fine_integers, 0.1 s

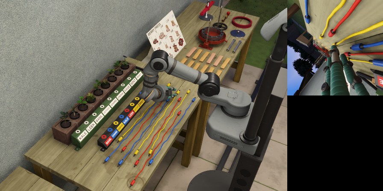R 465 -125 47, -17 -85 -50, 10 49 -87, 25. Base. Camera -121 1398 1417, 35 -67 -66, -87 -49 3
46456,-12454,4695,-2581,-26288,15160,2548,0,0,0

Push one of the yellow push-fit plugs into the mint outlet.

46309,-12651,4648,-2621,-26323,15170,2552,2,-19,1
